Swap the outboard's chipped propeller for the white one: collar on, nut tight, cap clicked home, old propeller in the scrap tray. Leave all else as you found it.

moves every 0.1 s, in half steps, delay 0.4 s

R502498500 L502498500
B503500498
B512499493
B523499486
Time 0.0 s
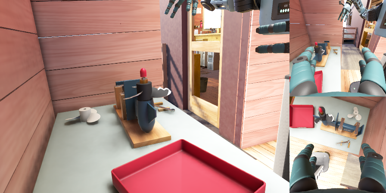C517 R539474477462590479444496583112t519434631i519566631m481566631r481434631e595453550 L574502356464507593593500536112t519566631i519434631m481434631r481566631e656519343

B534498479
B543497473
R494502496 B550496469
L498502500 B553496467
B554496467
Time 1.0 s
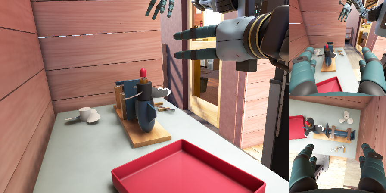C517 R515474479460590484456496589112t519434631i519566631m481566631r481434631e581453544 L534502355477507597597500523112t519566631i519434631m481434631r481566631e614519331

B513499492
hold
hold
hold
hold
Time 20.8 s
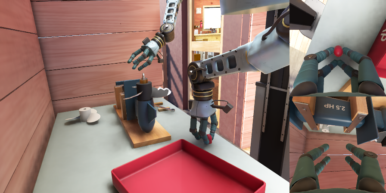C517 R487525473429557460549500413040t519472631i519528631m481528631r481472631e550435538 L544580399504600498433501426017t518518631i519485631m481494630r481506631e572497335

L502506498
L502508500
L502510500
L502510500
L502510498
L502508498
L502506500
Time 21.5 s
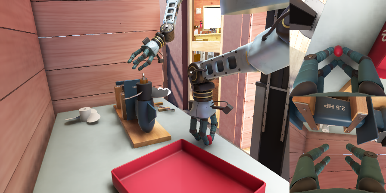C517 R487525473429557460549500413040t519472631i519528631m481528631r481472631e550435538 L544581398504600498433501426017t518518631i519485631m481494631r481506631e572497335

L502500500i500509497m500507497r500493497
Lt500494498i500510496m500508496r500491496
hold
hold
hold
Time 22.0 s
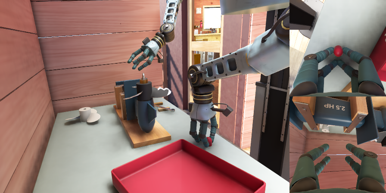C517 R487525473429557460549500413040t519472631i519528631m481528631r481472631e550435538 L544582399503600498433501426017t518518631i519485631m481494631r481506630e572498336

hold
Li500509497m500507497r500492497
Lt500497500i500504499m500503499r500497499
Lt500501500i500499500m500499500r500501500
Lt500503500i500497500m500497500r500503500
Lt500505500i500496500m500496500r500505500
Lt500510500i500490500m500484500r500518500
Lt500507500i500493500m500482500r500521500
Lt500501500m500481500r500521500
Lm500490500r500515499
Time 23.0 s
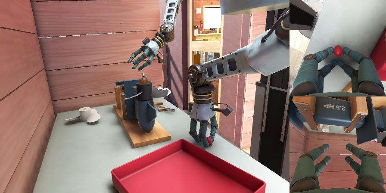C517 R487525473429557460549500413040t519472631i519528631m481528631r481472631e550435538 L544582399503600498433501426019t518519631i519483631m481493631r481507631e572498336

L502492498m500498500r500510499
L502484498m500502500r500502500
L502466498r500495501
L502450500r500493501
L498430496500504500500r500494501
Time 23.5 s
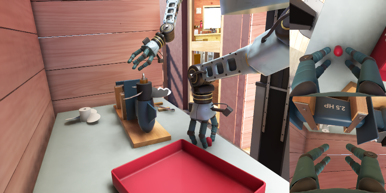C517 R487525473429557460549500413040t519472631i519528631m481528631r481472631e550435538 L544582399503600498433501426034t518526631i519475631m481473631r481529630e572498336

L489416491500510500500t500497500i500503500m500502500r500499500
L477400482500518500500t500495500i500505500m500504500r500496500
L464386475500526500500t500495500i500505500m500504500r500495500
L454376469500534500500t500496500i500505500m500504500
L446372470502540500500m500504500r500495500
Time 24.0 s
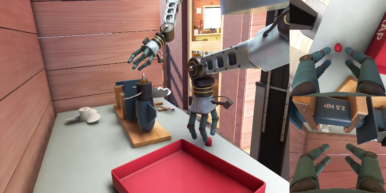C517 R487525473429557460549500413040t519472631i519528631m481528631r481472631e550435538 L544575399503600498433501426034t518525631i519475631m481474631r481527631e572496333

L442372472502546500500m500504500r500495500
L440374478502548500500t500497499i500504499r500497499
L439382486500550500500t500499500i500501500r500499500
L437390494500552500500i500499500r500499500
L438402504500552500500t500501500i500499500
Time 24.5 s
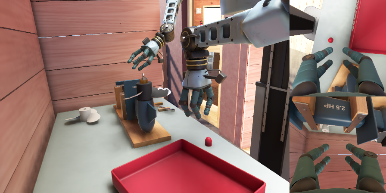C517 R487525473429557460549500413040t519472631i519528631m481528631r481472631e550435538 L536553394502600498421501439021t518519631i519481631m481479631r481522631e566487326

L439416512502552500500i500499500
L442430524502552500500
L442442534502550502500
L445456544502550502500
L448468552502550502500
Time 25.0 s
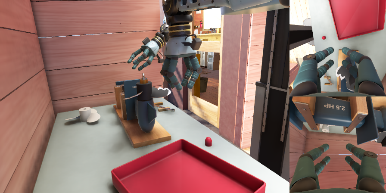C517 R487525473429557460549500413040t519472631i519528631m481528631r481472631e550435538 L524530392502600498405501469019t518518631i519482631m481482631r481519631e558475325

L448482562502550502500
L451494572502552502500
L452508580502550502500
L456518585502548502500
L463522577502540502500
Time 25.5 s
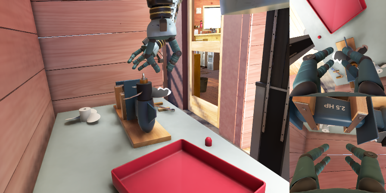C517 R487525473429557460549500413040t519472631i519528631m481528631r481472631e550435538 L511519399501600499400501505020t518518631i519482631m481482631r481518631e549468333

L474522562502530502500
L485516539502520504500
hold
hold
L502500500
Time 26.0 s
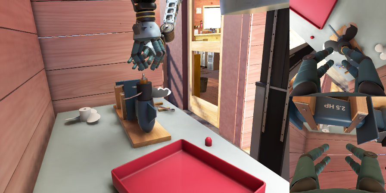C517 R487525473429557460549500413040t519472631i519528631m481528631r481472631e550435538 L501520415501600499407502538020t518518631i519482631m481482631r481518631e542465351

hold
hold
L502502500
L502506498
L502512498
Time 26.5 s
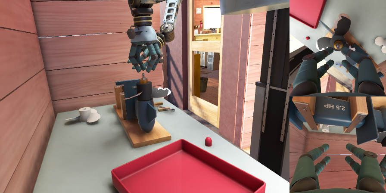C517 R487525473429557460549500413040t519472631i519528631m481528631r481472631e550435538 L499522420500600500411500546020t518518631i519482631m481482631r481518631e542465356

L502516498
L502520498
L502522498
L504518498
L504514500
hold
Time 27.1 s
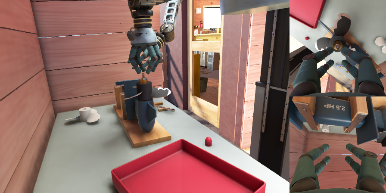C517 R487525473429557460549500413040t519472631i519528631m481528631r481472631e550435538 L499524420500600500411500546020t518518631i519482631m481482631r481518631e542466356

hold
hold
Lt500496500i500505500m500504500r500496500
hold
Lt500496500r500496500
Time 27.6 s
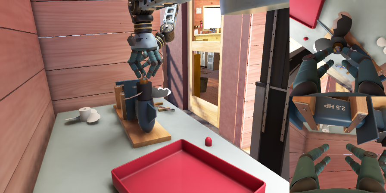C517 R487525473429557460549500413040t519472631i519528631m481528631r481472631e550435538 L499527420500600500411500546020t518518631i519482631m481482631r481518631e543468357

Lt500496500i500505500m500504500r500496500
Lt500496500m500504500r500496500
Lt500498500i500501500r500496500
Lt500497498i500506497m500504498r500496498
Lt500495497i500509496m500506497r500494497
Lt500494498i500510497m500506498r500494498
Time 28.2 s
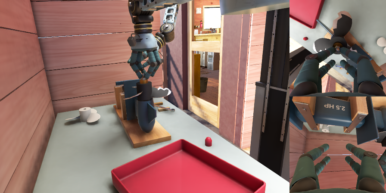C517 R487525473429557460549500413040t519472631i519528631m481528631r481472631e550435538 L499527420500600500411500546009t518513631i519487631m481487631r481513631e543468357

hold
L502500498
Li500507497
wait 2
L498500498500478500500
L496502500500454500500
L490502503500422500500
L486504501500398500500
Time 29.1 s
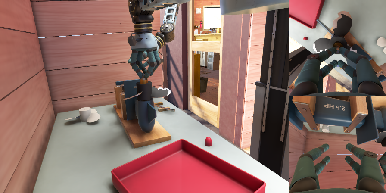C517 R487525473429557460549500413040t519472631i519528631m481528631r481472631e550435538 L499527420500600500411500546004t518510630i519490631m481493629r481507629e543468357

L482504499500380500500e501506520
L482506495500370500500e501506518
L481506491500368500500
L483506485500366500500
L487506481500366500500
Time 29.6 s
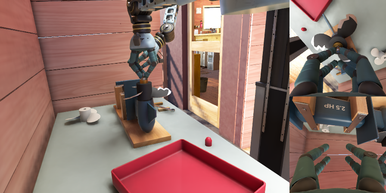C517 R487525473429557460549500413040t519472631i519528631m481528631r481472631e550435538 L497527420500600500401500513004t518510630i519490630m481493629r481507629e543469359

L490506479500370500500
L496506478500388500500
L499506482502410500500t501497499i500508497m500504498r500496498
L503506488502442500500t501495499i500509497m500505498r500495498
L506506494500468502500t501494498i500510496m500507497r500494497
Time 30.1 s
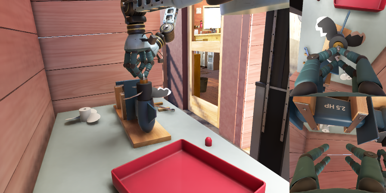C517 R487525473429557460549500413040t519472631i519528631m481528631r481472631e550435538 L493527420500600500422500437001t518509630i519492630m481493629r481507629e543470361

Lt501493497i500511495m500508496r500493496
Lt501492497i500513495m500508496r500491496
Li500513494m500509495r500490495
L508506497500500500500t501491496i500515493m500510495r500489495
L508504497t501495498i500507497m500505498r500495498
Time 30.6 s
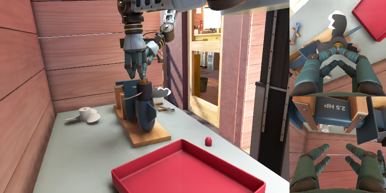C517 R487525473429557460549500413040t519472631i519528631m481528631r481472631e550435538 L492527417501600500478500402002t517509630i519491630m481494629r481506629e544472360

L508500497t501500500i500499500m500499500r500501500
L506496498t500502500i500498500m500498500r500502500
L506492498t500504500i500496500m500496500r500504500
L506488498t501510501i500490501m500490501r500510501
L506486500t501511501i500489501m500489502r500511502
L504488500t501507501i500492501m500491502r500509502
Lm500494501r500506501
Li500499500
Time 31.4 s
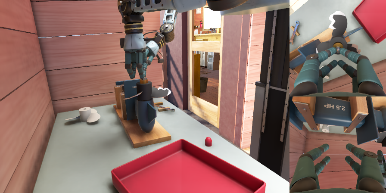C517 R487525473429557460549500413040t519472631i519528631m481528631r481472631e550435538 L492527416501600500480500402006t517511630i519489630m481492629r481508629e544472360

L502498498
hold
Lm500499500r500501500
hold
L502492498
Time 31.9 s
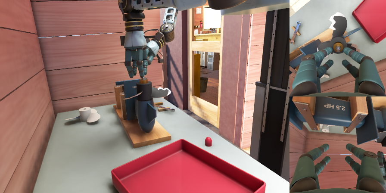C517 R487525473429557460549500413040t519472631i519528631m481528631r481472631e550435538 L492525417500600500480500402026t518521631i519479631m481480631r481520631e544472360

R504500500 L504482498
R513506507500506494500 L508466493500502500500
R525516516499516486500 L513454483500506500500
R546534529496530474500 L523448460500514500500
R565550541495544462500 L537450433500522500500e506490421
R579562544495556454500 L552456408500532500500
R583570544494562448500 L560462389500538500500
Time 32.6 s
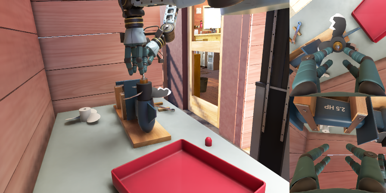C517 R488526474429558461548499412040t519472631i519528631m481528631r481472631e550435538 L492522416500600500480500402026t518521631i519479631m481479631r481521631e544471359

R583574536494564444500 L565468379500542500500e541490373
R578576528494566442500 L569472375500544498500e549478372
R572576519494566442500 L571478375500544498500e559474375
R567576509494566442500 L571482375498544498500
R560576496494566442500 L571488373498546498500
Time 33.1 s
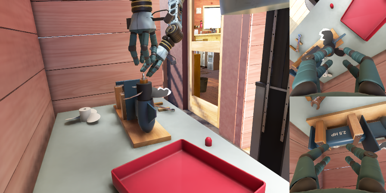C517 R500537482438576480514486402040t519472631i519528631m481528631r481472631e550435538 L500513401499600500462500408026t518521631i519479631m481479631r481521631e546470343

R555576486494566442500 L571492373498546498500
R548574474492564444500 L573498372500546496500
R542570467492560448500 L571502373500544498500
R532556468495548456500 L569506377500544498500
R522540472496536468500 L564508385498540498500
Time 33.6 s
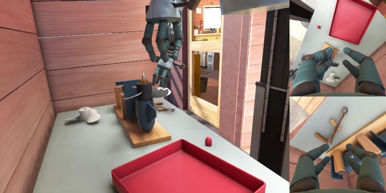C517 R514553485467594498463486408040t519472631i519528631m481528631r481472631e548446538 L514509376499600500436499423026t518521631i519479631m481479631r481521631e558466318

R515522483 L555510406498534498500
R507510491497510492500 L541508431498524498500
R504504500500504496500 L525506460
hold
R500500500
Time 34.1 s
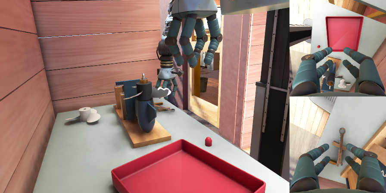C517 R521566480498600500431499428040t519472631i519528631m481528631r481472631e547462535 L527510352499600501416500446026t518521631i519479631m481479631r481521631e580462300

hold
hold
hold
L502498500
hold
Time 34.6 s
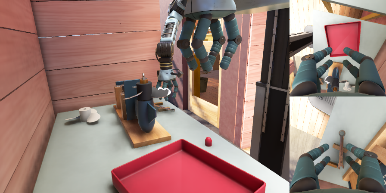C517 R522567479500600500429500430040t519472631i519528631m481528631r481472631e547465534 L530511345500600500412500453026t518521631i519479631m481479631r481521631e589460296

R502500502
L500498502
hold
R502500502
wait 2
Rt500498501i500502501m500502501r500498501
Rt500489502i500512502m500512502r500489502
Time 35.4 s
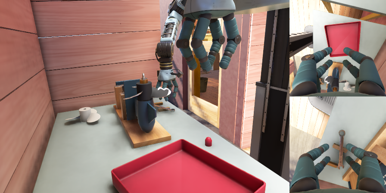C517 R522567479500600500429500430040t519472631i519528631m481528631r481472631e547464534 L530510345500600500412500453026t518521631i519479631m481479631r481521631e589460296

Rt500476502i500525502m500525502r500475502
Rt500470500i500533500m500533500r500468500
Rt500474498i500528498m500528498r500472498
hold
Rt500493498
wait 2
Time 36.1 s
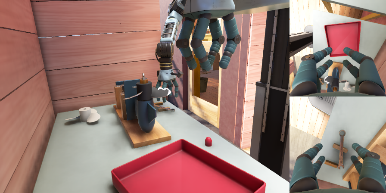C517 R522567480500600500429500430083t519449634i519549634m481549634r481451634e547464534 L530510345500600500412500453026t518521631i519479631m481479631r481521631e589460297

R498498498t500512500i500489500m500489500r500511500
R494498496
R488498495t500511499i500490499m500490499r500511499
R486500495t500510499i500491499m500491499r500510499
R486500495t500511497i500490499m500490499r500510499
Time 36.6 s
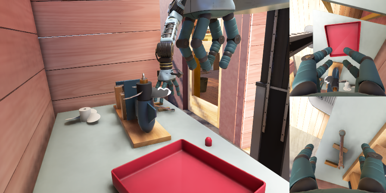C517 R522567480500600500429500430112t519434631i519565631m481565631r481435631e547464534 L530510345500600500412500453026t518521631i519479631m481479631r481521631e589460297

R488500497t500513490i500489495m500489495r500511494
R492498497t500517484i500488489m500488489r500513488
Rt500515484i500482482m500482482r500517482
Rt500511488i500485484m500485484r500514485
Rt500509493i500489488m500489488r500511489
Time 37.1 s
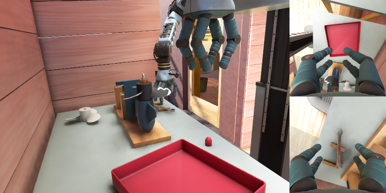C517 R519567479500600500429500430077t519455629i519548631m481548631r481452631e546466534 L530510345500600500412500453026t518521631i519479631m481479631r481521631e589460297

Rt500509497i500491493m500491493r500509494
Rt500510498i500492496m500492496r500508496
Rt500506499i500490498m500490498r500509498
Rt500505500i500494499m500494499r500506499
Ri500495500m500495500r500505500
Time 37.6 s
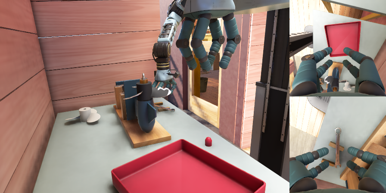C517 R518567478500600500429500430035t519476610i519527612m481527612r481473612e546466533 L530510345500600500412500453026t518521631i519479631m481479631r481521631e589460297

Rt500502499i500497498m500497498r500503498
R502500500t500501500i500497500m500497500r500503500
R500508502
R500518504
R498534506
R494548506500502502500
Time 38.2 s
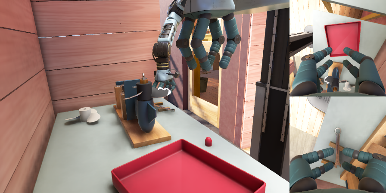C517 R518567478500600500429500430016t519485609i519517609m481517609r481483609e546466533 L530510345500600500412500453026t518521631i519479631m481479631r481521631e589460297

R493556509
R495560508500504502500
R496552506
R498542504t500499500
R500530502
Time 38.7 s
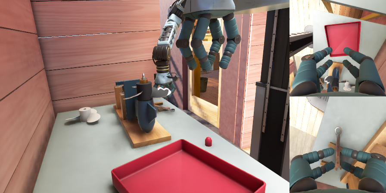C517 R518571479500600500429500430013t519485609i519515609m481515609r481485609e546469532 L530510345500600500412500453026t518521631i519479631m481479631r481521631e589460297

R502518500
R502510500
hold
hold
hold
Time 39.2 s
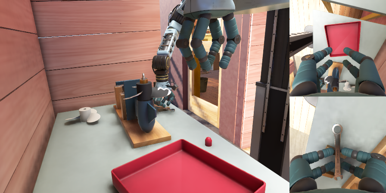C517 R516581480500600500428500431014t519485609i519515609m481515609r481485609e546476529 L530510345500600500412500453026t518521631i519479631m481479631r481521631e589460297

R500500502t500504500i500497500m500497500r500503500
R498502504500498500500t500502499i500497499m500497499r500503499
R498504502t500503500i500497500m500497500r500503500
R500506502t500502499i500497499m500497499r500503499
R502506500t500500501i500500501m500500501r500500501
R502506500t500501500i500500501m500500501r500500501
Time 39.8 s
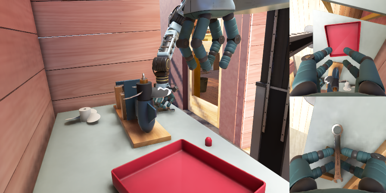C517 R516583480500600500428500431013t519485609i519514609m481514609r481486609e547477529 L530510345500600500412500453026t518521631i519479631m481479631r481521631e589460297

hold
hold
Rt500505500i500495500m500495500r500499501
Ri500499500
Rt500500499i500499499m500499499r500501500
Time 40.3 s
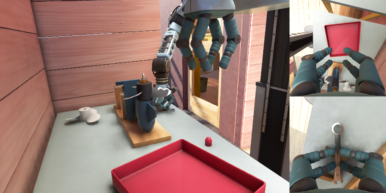C517 R516584480500600500428500430007t519488609i519512609m481512609r481489609e547477528 L530510345500600500412500453026t518521631i519479631m481479631r481521631e589460297

Rt500502497i500496496m500497496r500505497
Ri500495496
Rt500502499r500505498
Ri500496498m500496498
Rt500502499i500495498m500495498
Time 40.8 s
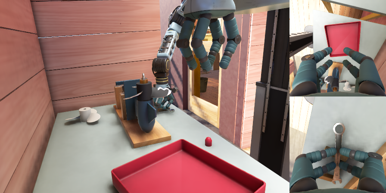C517 R516584480500600500428500430005t519490610i519511610m481510610r481488609e547477528 L530510345500600500412500453026t518521631i519479631m481479631r481521631e589460297

Rt500503498i500495497m500495497r500505497
hold
Rt500504498i500493496m500493496r500507496
hold
R502500502
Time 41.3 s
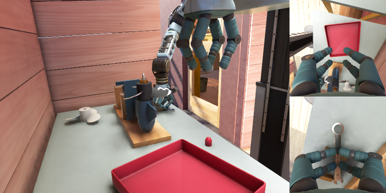C517 R516584480500600500428500430003t519491608i519510608m481510608r481490608e547477528 L530510345500600500412500453026t518521631i519479631m481479631r481521631e589460297

R502496502
R502488502
R502476500t500504497i500493495m500492494r500507495
R500466500
R502464500
R502468500
R502476500
hold
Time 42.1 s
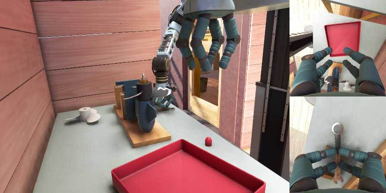C517 R516582481500600500428500430003t519490608i519510609m481510609r481490609e546476529 L530510345500600500412500453026t518521631i519479631m481479631r481521631e589460297

hold
hold
hold
R506486496
R512468493500502500500
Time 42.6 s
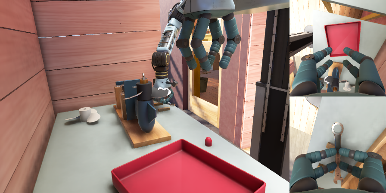C517 R516577481500600500428500430003t519490608i519510609m481510609r481490609e546473531 L530510345500600500412500453026t518521631i519479631m481479631r481521631e589460297

R521440486500504500500
R528416478500506500500
R534396465500506500500
R537386453500506500500
R532384442500506498500
R523388428500506498500
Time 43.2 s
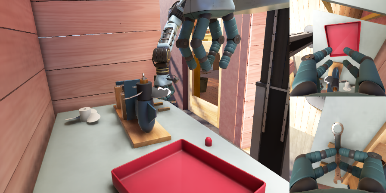C517 R518571479500600500427500431003t519490608i519510609m481510609r481490609e546470532 L530510345500600500412500453026t518521631i519479631m481479631r481521631e589460297

R510396415500506500500
R499406406500506500500
R494414394500508500500e458576447
R496424388500508500500e451592427
R505432381500506500500
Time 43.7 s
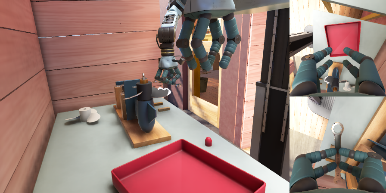C517 R523549469500600500424500435003t519490608i519510609m481510609r481490608e545461535 L530510345500600500412500453026t518521631i519479631m481479631r481521631e589460297

R513440377500506500500
R515448373500506500500
R509456371500506500500e432556365
R500466368500506500500e420520363
R490472366e412486366
